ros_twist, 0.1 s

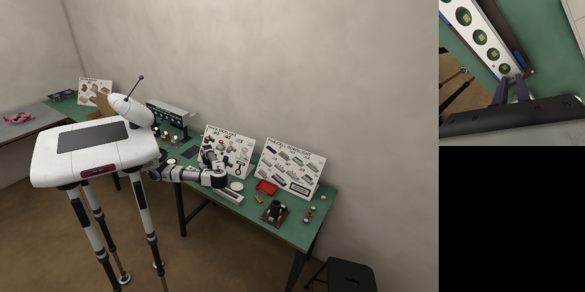R 584 107 63, 0 -1 -100, 99 12 0, 17. Base. Camera 99 -1138 1247, 34 75 -57, 91 -42 0

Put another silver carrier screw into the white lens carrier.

twist: {linear: {x: 0.005, y: -0.013, z: 0.053}, angular: {x: -0.01, y: 0.00, z: 0.08}}
gripper: {position: 0.025}
cmd_vel: {linear: {x: 0.000, y: 0.000}, angular: {z: 0.00}}
